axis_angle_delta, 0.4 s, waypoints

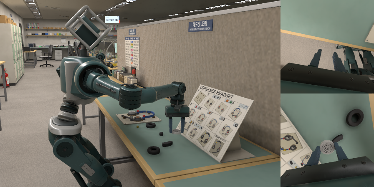R 420 -391 82, 0 -1 -100, -98 22 0, 45. L 202 449 182, 0 0 -100, -1 -100 0, 37. Base. Camera -121 -1472 517, 30 93 -21, 95 -31 0

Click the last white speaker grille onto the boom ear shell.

right position: -2.3 15.1 0.0; rotation: 0.02 0.00 1.00 22.2; gripper: 3.5
left position: 0.0 0.0 0.0
base: 0.0 0.0 0.0
